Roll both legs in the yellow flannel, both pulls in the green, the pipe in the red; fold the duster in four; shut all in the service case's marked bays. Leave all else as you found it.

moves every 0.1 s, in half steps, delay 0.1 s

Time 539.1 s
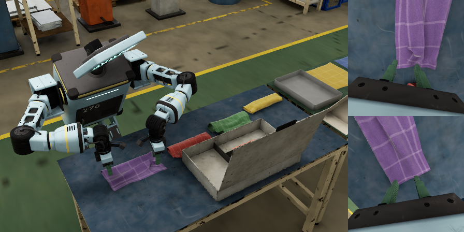C537 R423803544506600501527500404042e344743528 L478803558495600499473500596044e514740627

R500498535501532498500 L497496472499532502500
R501498531500532500500 L495498478501532503500e484500482
R505498528502530501500 L491498481499530502500
R509500528502530501500 L488498482500530500497
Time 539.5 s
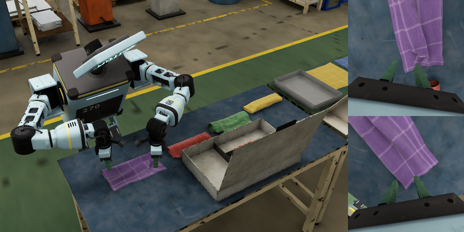C537 R423802550507600500506500400042e345743528 L477802554493600500494500600044e511741624

R511500529500532500500 L486500483500532500497
R513500530500532500500 L480500480500532500500
R517500530500532500500 L478500480500532500500
R517500530500532500500e533494504 L478500480500532500500
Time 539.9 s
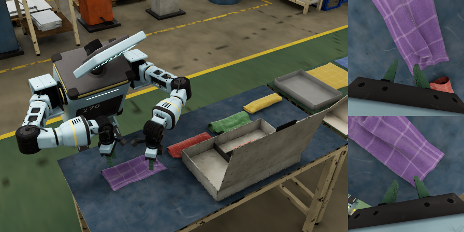C537 R426802557506600498479500402042e352742529 L473802549493600502521500598041e506742618

R518500528500532500500e531490505 L480500480498532499500e476498476
R517500525500532500500 L479500482500532500500
R520498520501530498500 L479498484500530500500
R517504516502528501500 L481506489500528500500
